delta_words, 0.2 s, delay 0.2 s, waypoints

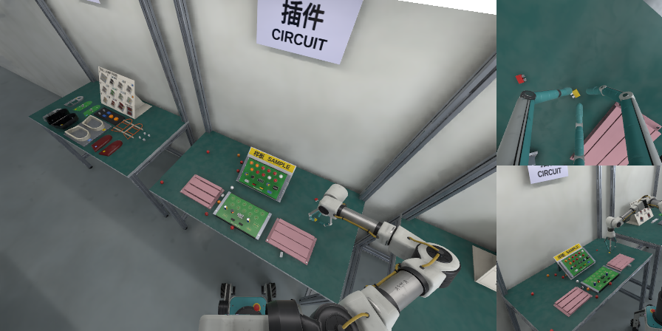R 380 1089 415, 0 100 0, -46 0 -89, 33, tips 0 -24 199, 20 12 200, -20 11 200. Base. Camera 1882, 0 81 58, 100 1 0

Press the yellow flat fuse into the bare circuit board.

R right 1 down 21 away 1 cw 1t500500500i500500500m500500500 B500500500
